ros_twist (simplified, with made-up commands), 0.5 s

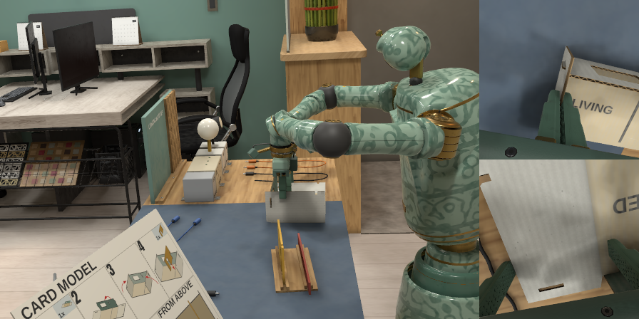R 523 -158 15, -1 5 -100, 3 100 5, 110. L 531 128 93, 1 1 -100, -3 -100 -1, 2. Base. Camera 438 1790 740, 12 -94 -30, -99 -11 -6

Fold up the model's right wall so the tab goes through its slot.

right_twist: {linear: {x: -0.001, y: 0.016, z: 0.050}, angular: {x: 0.00, y: 0.00, z: 0.00}}
right_gripper: {position: 0.110}
left_twist: {linear: {x: 0.000, y: 0.000, z: 0.000}, angular: {x: 0.00, y: 0.00, z: 0.00}}
left_gripper: {position: 0.000}
cmd_vel: {linear: {x: 0.000, y: 0.000}, angular: {z: 0.000}}
